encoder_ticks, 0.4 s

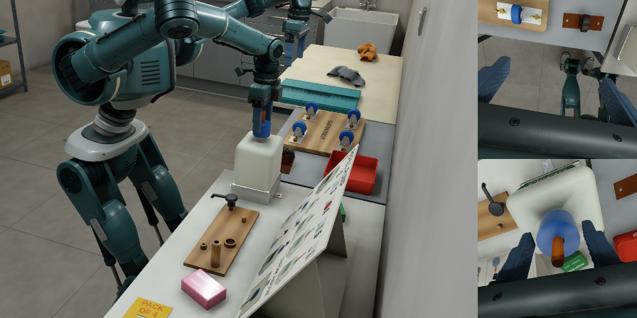R joints 125 4 -120 91 -53 67 72, 430 21 214, 1 0 -100, 5 100 0, 59. L joints 124 60 -99 101 -69 106 -137, 418 307 332, 0 0 -100, 0 -100 0, 110. Torso joints 383. Base. Camera 811 -1091 707, -33 83 -46, 91 40 7
3467,2099,679,3079,1442,2812,2864,59,3453,2732,920,3201,1258,3256,487,110,383,0,0,2048

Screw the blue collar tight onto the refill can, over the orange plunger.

3392,2133,769,3077,1345,2884,2329,59,3453,2732,920,3200,1257,3256,487,110,383,0,0,2048
